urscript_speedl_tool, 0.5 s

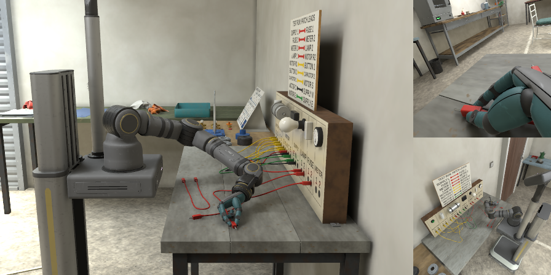R 74 490 1127, 15 53 -84, -99 0 -17, 0, tips 14 30 104, 14 48 105, 4 34 54. Base. Camera 499, 0 21 98, 100 0 0

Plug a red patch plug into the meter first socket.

speedl(in_tool([0.101, -0.039, -0.083, 0.35, -0.01, -0.23]), a=5)
rq_move(255)
set_thumb([0.000, 0.000, 0.000])
set_index([0.000, 0.000, 0.000])
set_middle([0.000, 0.000, 0.000])
set_base([0.000, 0.000, 0.000])
